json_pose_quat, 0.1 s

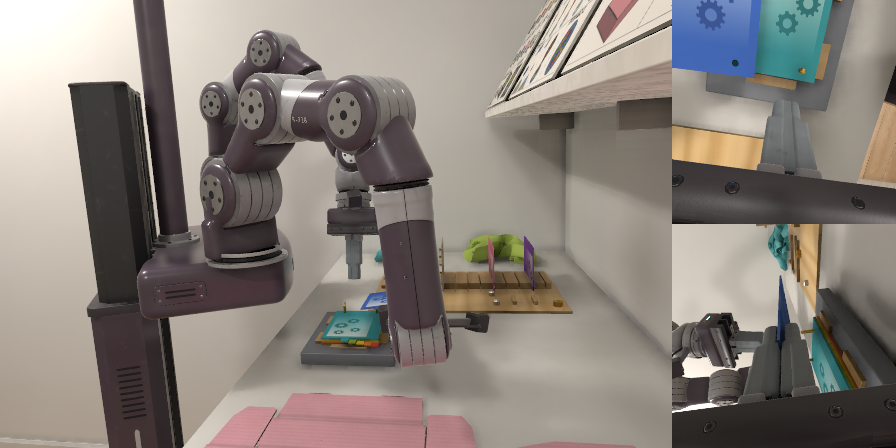R 304 -256 89, 29 95 -12, 6 -14 -99, 6. L 265 -85 100, -11 -23 -97, -91 42 0, 0. Base. Camera 13 -1036 356, 22 96 -16, 97 -24 -6
{"right": {"position": [0.304, -0.256, 0.089], "rotation": [0.652, -0.744, 0.073, -0.130], "gripper": 0.006}, "left": {"position": [0.265, -0.085, 0.100], "rotation": [0.109, 0.533, -0.836, 0.068], "gripper": 0.000}, "base": [0.000, 0.000, 0.000]}

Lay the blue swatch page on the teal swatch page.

{"right": {"position": [0.261, -0.246, 0.083], "rotation": [0.664, -0.735, 0.108, -0.085], "gripper": 0.000}, "left": {"position": [0.265, -0.084, 0.100]}}
